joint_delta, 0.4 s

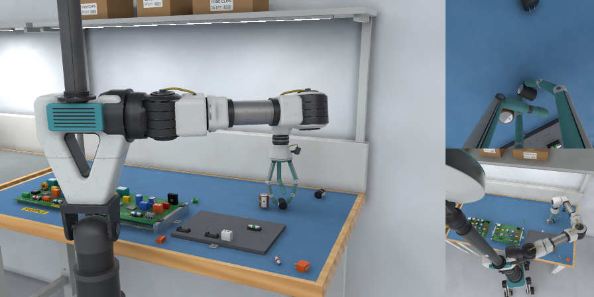R joints 94 79 -106 83 -89 81 -5, 451 -525 28, -9 -1 -100, -98 -15 9, 51, tips 0 53 154, 20 10 202, -19 9 202. Torso joints 379. Base. Camera -1045 -452 599, 97 9 -25, 8 -100 -2

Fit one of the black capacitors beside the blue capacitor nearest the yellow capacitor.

R497525504500496502475485t500500500i492499498m509499498 B500500500
